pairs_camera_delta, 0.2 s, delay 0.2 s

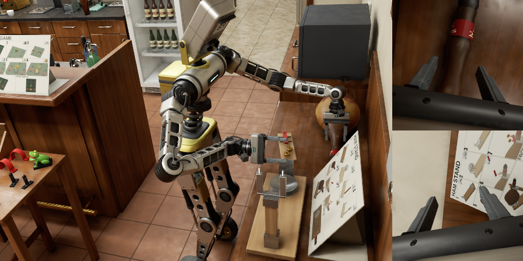R 330 75 1479, 95 5 -32, 1 98 19, 72. L 642 35 1801, 4 97 22, -94 -4 35, 66. Base. Camera 1122, -11 -84 -53

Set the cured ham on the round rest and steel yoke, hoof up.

R: position x=+51 y=-22 z=+81 rotation rx=-0.8 ry=-3.4 rz=-4.9 | L: position x=+0 y=+0 z=+0 rotation rx=+0.0 ry=+0.0 rz=-0.1 | base forward=+0 left=+0 turn_left=+0.0
